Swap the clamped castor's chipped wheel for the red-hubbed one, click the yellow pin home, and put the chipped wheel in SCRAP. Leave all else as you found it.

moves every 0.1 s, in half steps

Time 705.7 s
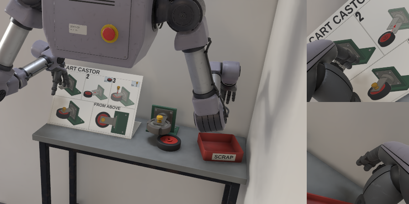C522 R587633590500600500522500598096t515488623i526605624m505606625r484606622l460602603e557604491 L406633599500600500478500402096t515512623i526395624m505394625r484394622l460398603e377599499

hold
R496500499500498500500 L503494503500504500500t500497501i500503501m500504500r500504500l501503501
R490500498500492500500 L507484506500508500500t500493501i499507501m500507500r501507500l501505503
R479498493500484500500 L513464516500516500500t500490501i499510501m500510500r501510500l502507503
R466496487500474500500 L521442524500528500500t500489500i499510500m500511500r501510500l501506503
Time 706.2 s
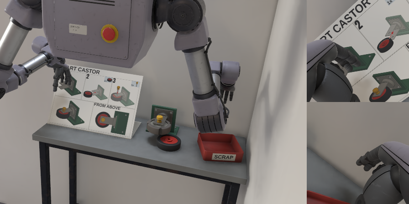C522 R583633589500600500514500599096t515488623i526605624m505606625r484606622l460602603e557604490 L409628601500600500469500405085t515503624i525404626m505402625r485402622l462404606e375599502

R451496484500464500500 L532420537500540500500t500489500i499510500m500511500r501511500l501505502
R439496481500454500500 L542408546500550500500t500489500i499510500m500511500r501511500l501505502
R431494479500446502500 L549410551500558500500t500489500i499511500m500511500r501511500l502507502
R426494475500442502500 L550424554498562500500t500489500i499510500m500511500r501511500l502509502
R428494476500444502500 L546446548498558500500t500489500i499510500m500511500r501511500l502510501
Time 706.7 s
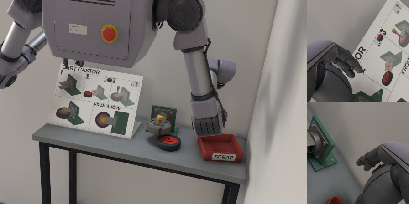C522 R566632583501600500469500595096t515488623i526605624m505606625r484606622l460602603e555605486 L420607614499600500428499431052t515487624i524420626m505420625r486420622l464415609e374596528

R426494475500446502500 L539462541500550498500t500495500i500502500m500501500r500505500l502509500
R434494477500450502500 L530478530500536498500t501481497i499509499m500505499r500504500l502508500
R447496483500460502500 L518488519500522500500t500501500i500503500m500502500l500499500
R462498486498470501500 L510494511500512500500t499500500m500504500r500502500l500501500
R473498491498480501500 L505498505t499506501i500499500l501502500
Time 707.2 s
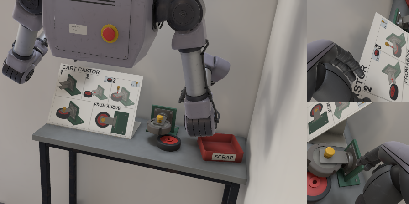C522 R552631578501600500436500577096t515488623i526605624m505606625r484606622l460602603e549607488 L426602620500600500413500451039t515480624i523426626m505425625r487425622l465422610e384595543

R486498497500490502500
R496500499
R500500500
hold
hold
B498501497
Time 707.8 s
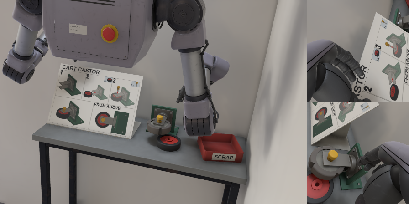C522 R551630578500600500434500575096t515488623i526605624m505606625r484606622l460602603e548607488 L426602620500600500413500451039t515480624i523426625m505426625r487425622l466425610e384595544

B493502488
B487505476
B480507464
B474510453
B469512443
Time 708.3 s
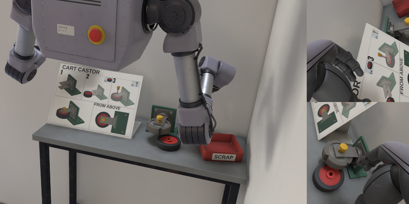C522 R555630562500600500442500581096t515488623i526605624m505606625r484606622l460602603e543607473 L435602617500600500408500460039t515480624i523426625m505426625r487425622l466425610e386595545

L499500498 B465514435
B462515430
B459517424
B457518421
B458517422
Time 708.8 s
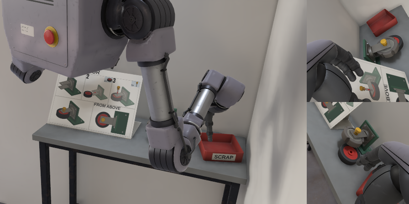C522 R557630514500600500469500595096t515488623i526605624m505606625r484606622l460602603e523607436 L458602601500600500401500489039t515480624i523426625m505426625r487425622l466425610e390595548

B459517424
B461516427
B464515434
B467513439
B472511447
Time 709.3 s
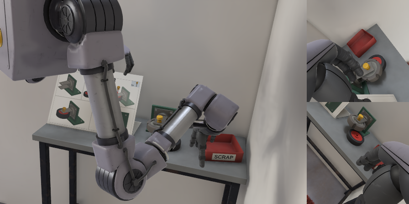C522 R548630475500600501494499600096t515488623i526605624m505606625r484606622l460602603e495607407 L474602584500600500401500514039t515480624i523426625m505426625r487425622l466425610e395595549

B477509457
B483506470
B490503482
hold
hold
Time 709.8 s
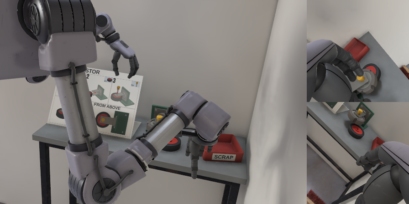C522 R544630463500600500502500600096t515488623i526605624m505606625r484606622l460602603e482607398 L479602578500600500403500522039t515480624i523426625m505426625r487425622l466425610e397595549

hold
hold
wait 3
Rt500499500i500502499
Rt500492497i501510495m500506497r500503499l500501500
Rt500483491i502518489m500516490r499510495l499506496
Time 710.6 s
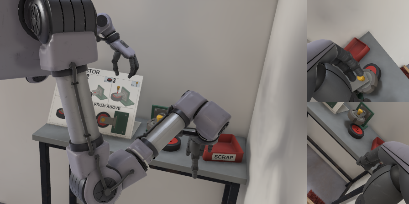C522 R544630463500600500501500600096t515484622i526608623m505609624r484608621l460602603e482607398 L479602578500600500402500522039t515480624i523426625m505426625r487425622l466425610e397595549

Rt500478486i503524483m500519487r498519488l497514490
Rt500482486i502520484m500517486r498519486l495520482
Ri501511488m500511490r498517485
Rm500508493r499509491
Ri500501498m500505496r499505495
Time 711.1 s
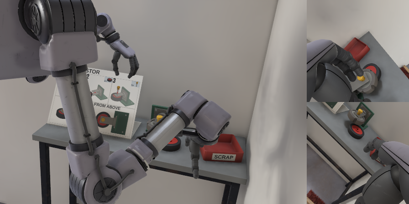C522 R544630463500600500501500600096t515464608i529631604m505631607r481632603l456620588e482607398 L479602578500600500402500522039t515480624i523426625m505426625r487425622l466425610e397595549

Rt500501500m500501500r500499500l499503496
R500502500500498500500t500504503i500497504m500495505r501495505l501495505 L506504501
R500504500500494500500t500506504i499493507m500491508r501492508 L516512502
R500508500500486500500t500505505i499490509m500489509r501490509l501495505 L532526504
R500512498500478500500t500504505i499494505m500495504r501495504 L552542507
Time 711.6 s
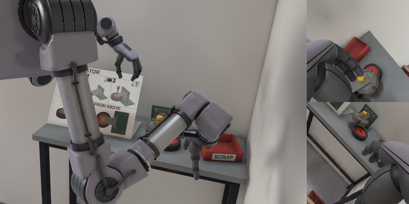C522 R544632463500600500494500600096t515470613i528624612m505623615r482623611l458613595e483607398 L483606579500600500402500522039t515480624i523426625m505426625r487425622l466425610e402597546

R502518500500468500500t500503504i499494504m500496503r501495503 L574558510
R502522500500458500500t500505504i500498501m500499500 L590572512
R500524500500454500500t499513506i500493503m500496501 L600578513
R500526500500452500500t500501501i500498502m500499501 L602580513
R500524500502456500500t500505502i500497502m500498501 L594574511
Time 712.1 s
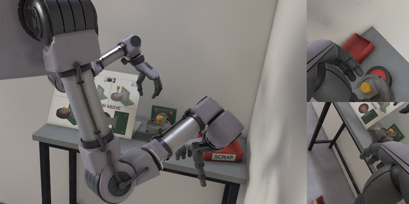C522 R544638463500600500455500589096t515478619i527618616m505620616r482620613l458613595e489606402 L508626582500600499403500522039t515480624i523426625m505426625r487425622l466425610e428597536

R500520500501464502500t500514506i500493503m500495502 L578562511
R498514500500476502500t500497498i500501499m500501500 L556546508
R500508502500486500500t500502501i500498502m500499501 L538530505
R500504500500492500500t500492495i500501501m500499502r500496503l500498502 L520516503
Rt500493497i500502500m500501500r500500501l500501499
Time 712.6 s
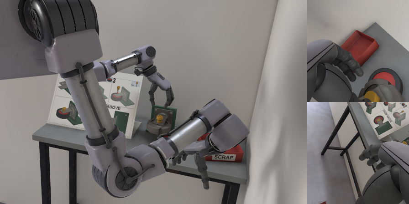C522 R544641463500600501441499581096t515481620i527616618m505618618r483619613l458613596e492605407 L519635583500600500403500522039t515480624i523426625m505426625r487425622l466425610e440592535

Rt500493496i500503498r500501500 L500502502
hold
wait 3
L500500502
hold
hold
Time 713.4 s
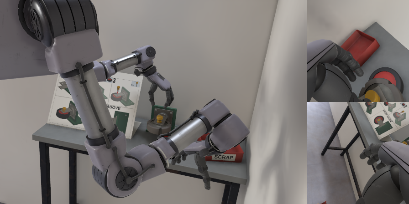C522 R544641463500600501441499581096t515476617i527619616m505620617r482620614l458614594e492605407 L519635584500600500402500522039t515480624i523426625m505426625r487425622l466425610e440592535

L502502500
L501508502
L503520505
L505540512
L509556515
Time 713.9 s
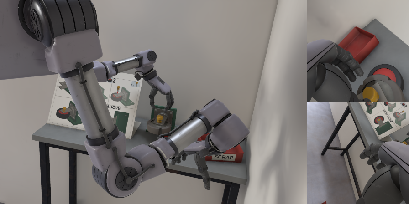C522 R544641463500600501441499581096t515476617i527619616m505620617r482620614l458614594e492605407 L520640585500600500402500522039t515480624i523426625m505426625r487425622l466425610e441590536

L509560513
L506558508
L501546504
L500528502
L500514500
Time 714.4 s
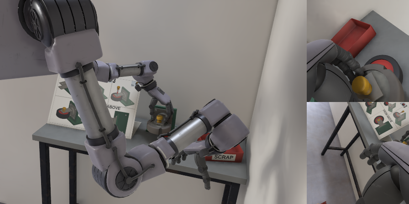C522 R544641463500600501441499581096t515476617i527619616m505620617r482620614l458614594e492605407 L521653587500600500402500522039t515480624i523426625m505426625r487425622l466425610e444587539

hold
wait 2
Lt500499500i500502500m500502500r500502500l500501500
Lt500495500i500505500m500505500r500505500l501504500
hold
Lt500496500i500505500m500505500r500505500l501504500
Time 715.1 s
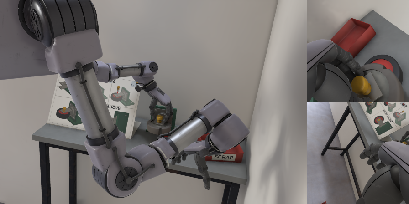C522 R544641463500600501441499581096t515476617i527619616m505620617r482620614l458614594e492605407 L521654587500600500402500522032t515477624i523430625m505430625r487429622l467428610e444587539

Lt500496500i500505500m500505500r500505500l501505500
Lt500496500i500505500m500505500r500505500
Lt500496500i500505500m500505500r500505500l501505500
Lt500496500i500503500m500505500r500505500l501505500
Lt500496500i500500499m500505500r500505500l501506500
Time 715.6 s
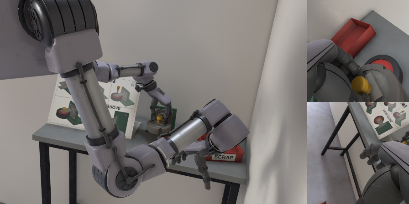C522 R544641463500600501441499581096t515476617i527619616m505620617r482620614l458614594e492605407 L521654587500600500402500522021t515472624i522435626m505437625r488437622l468435610e444587539

Lt500501500i500499500m500505500r500505500l501506500
Lt500499500i500502500m500501500r500505500l501505500
Lt502483495i499511497m500503498
Lt504467487i498519494m500508496l500502500
hold
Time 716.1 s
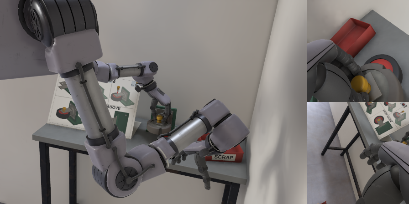C522 R544641463500600501441499581096t515476617i527619616m505620617r482620614l458614594e492605407 L521654587500600500402500522015t515468624i522436625m505440625r488443622l469441610e444587539

Li498519494m500509497r500501500l500501500
L506492501t504471487i498521492m500508496l500501500
L506490501t505471487i498523492
L506484501t505467484i498525490m500508496
L506478501t506463481i498527489m500509496
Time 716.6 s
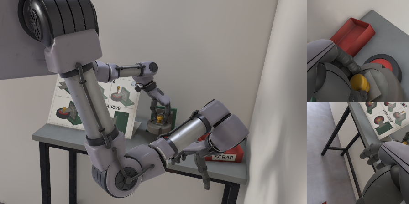C522 R543641463500600501441499581096t515476617i527619616m505620617r482620614l458614594e492605407 L521654587500600500402500522012t514466623i522436626m505443624r488444622l470442610e444587539

L505472503
L505466503t508462480i498528488m500511495r500502500l500502500
L505452503
L505444503
L505432503
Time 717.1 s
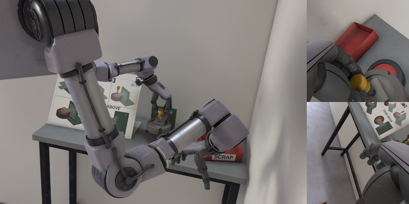C522 R543641463500600501441499581096t515476617i527619616m505620617r482620614l458614594e492605407 L522644587501600501402500522007t514463622i522437625m505444624r489446622l470444610e443588538

L494432499i498528488m500511495r500501500l500501500
L479420493t508468483i498529487m500508496
L465412491
L443408490
L421414486
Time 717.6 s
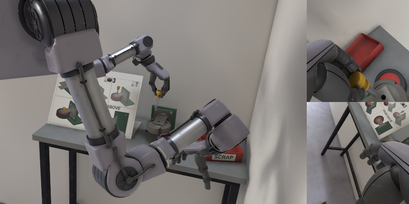C522 R544641463500600501441499581096t515476617i527619616m505620617r482620614l458614594e492605407 L515622586501600501402501522005t513461622i522437625m505446624r489447622l470445610e437592538

L407414483
L405418483
L407420483
L409422484
L421434486
